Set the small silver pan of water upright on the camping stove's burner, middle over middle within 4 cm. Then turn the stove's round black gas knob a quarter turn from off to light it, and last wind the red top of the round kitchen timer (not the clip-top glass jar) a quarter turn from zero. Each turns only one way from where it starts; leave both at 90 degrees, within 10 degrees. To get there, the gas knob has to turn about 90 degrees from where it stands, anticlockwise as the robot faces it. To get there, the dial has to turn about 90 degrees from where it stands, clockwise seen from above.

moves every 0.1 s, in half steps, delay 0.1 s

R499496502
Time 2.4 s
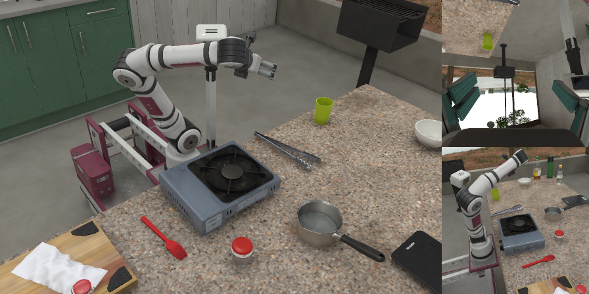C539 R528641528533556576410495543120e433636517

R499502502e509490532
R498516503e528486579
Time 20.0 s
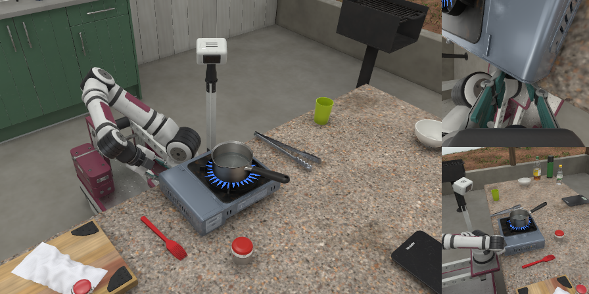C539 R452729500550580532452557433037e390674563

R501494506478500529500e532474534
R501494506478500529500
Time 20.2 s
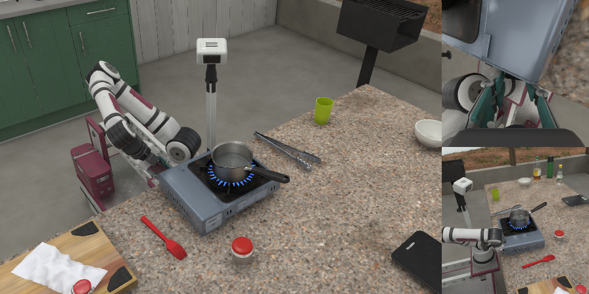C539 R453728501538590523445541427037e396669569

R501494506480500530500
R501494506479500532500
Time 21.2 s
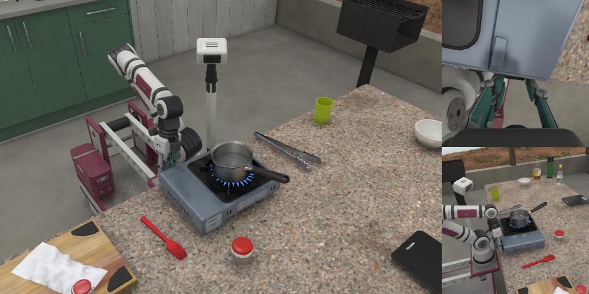C539 R454728502484597483439477424037e412660583

hold
R498496503501498498510
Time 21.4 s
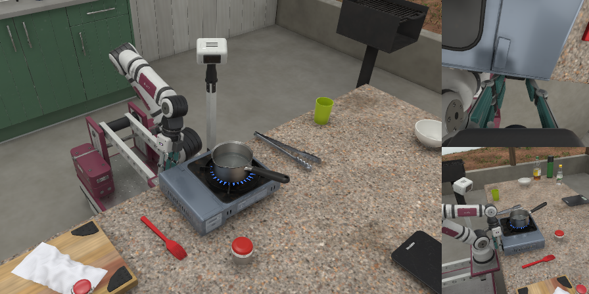C539 R454728502483597482439475424037e412660583

R498496503500498500509
R499496502
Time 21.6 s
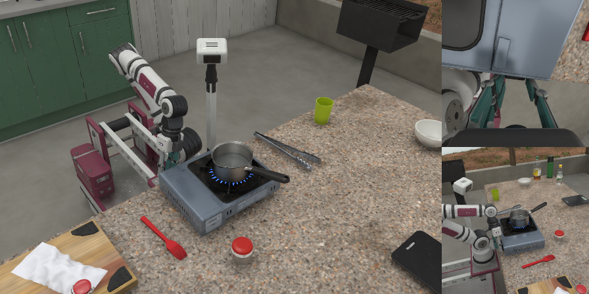C539 R454728502483597482440476424043e412661583

hold
hold
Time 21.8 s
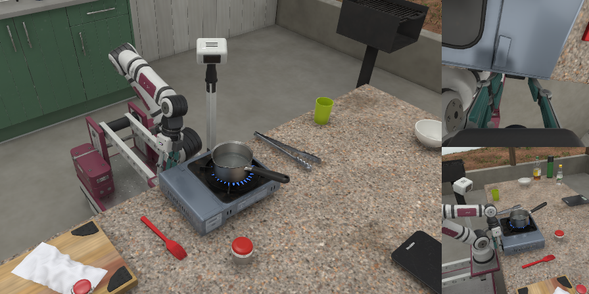C539 R454728502483597482440475424046e412661583

hold
R502472507
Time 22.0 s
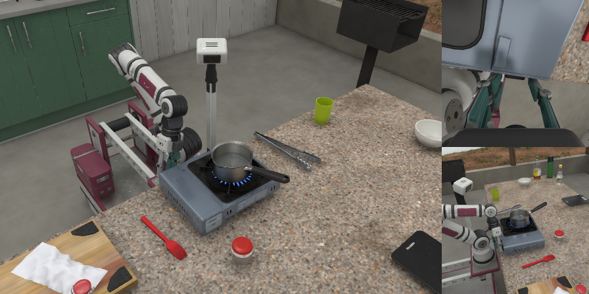C539 R454728502483597482440475424046e412661583

R505446514
R508430516501500498500
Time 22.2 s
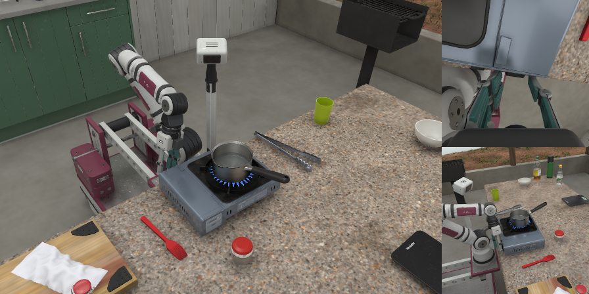C539 R455722503483597482440475424046e412661584

R510426507504500498500
R515430474506500495500e518472463
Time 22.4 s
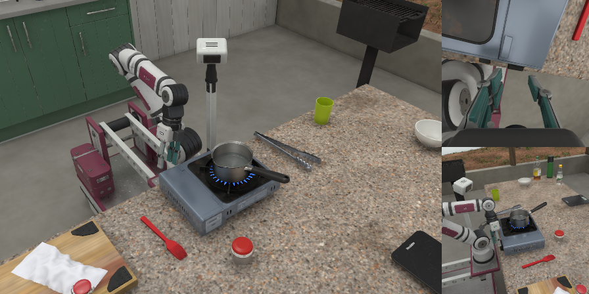C539 R456715504484597483440477424046e412661585

R521440436512500491510e532452431
R525456409514500488500
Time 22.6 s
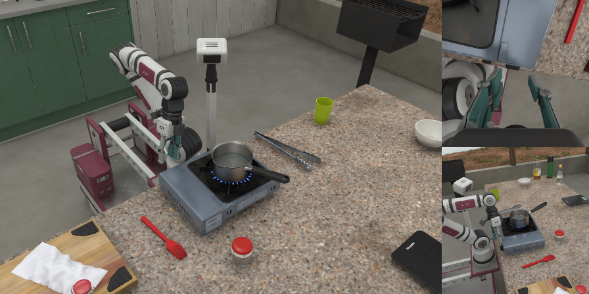C539 R458709500486598485440480423046e413659582

R530470400513500490517
R534482398509500492500
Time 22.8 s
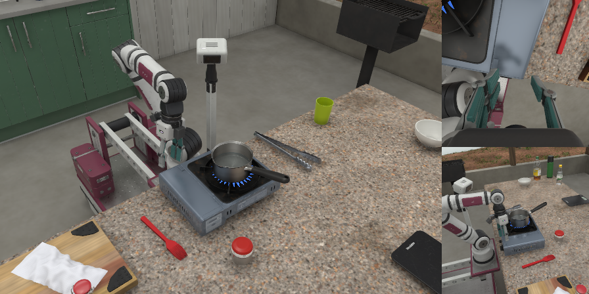C539 R461705490491599491439487422060e418653573

R538490399506500492507
R543494402503500492500
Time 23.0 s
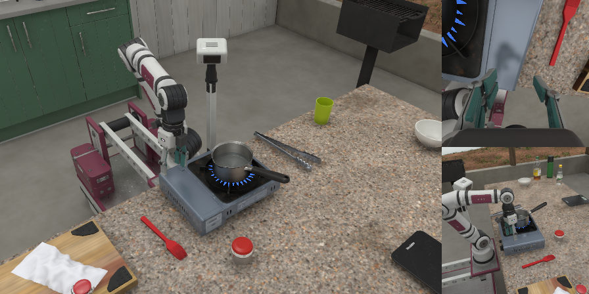C539 R466704476494600496438493422070e431644558

R547498403502500494508
R554500408
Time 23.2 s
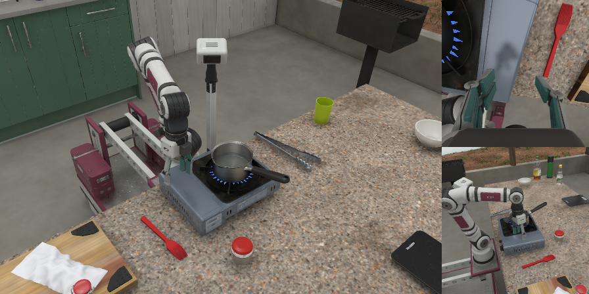C539 R471704466497600497438496421078e443640550

R560502410500500497507
R566504415
